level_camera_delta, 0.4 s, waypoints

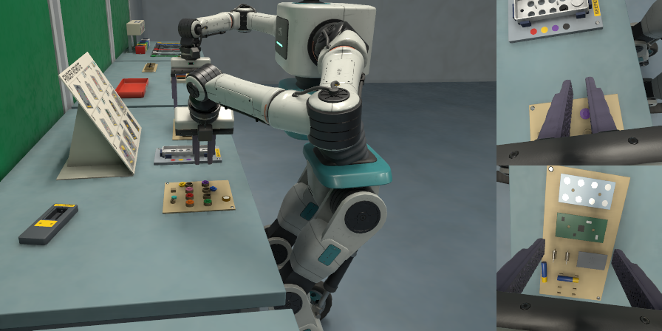R -187 372 1465, -1 100 0, -99 -1 -14, 98. L -106 388 1018, -8 84 54, 99 0 15, 20. Base. Camera 1252, 1 37 93, 100 -2 0

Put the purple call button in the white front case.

R500500500500500500500 L507518470500500499500 B500500500
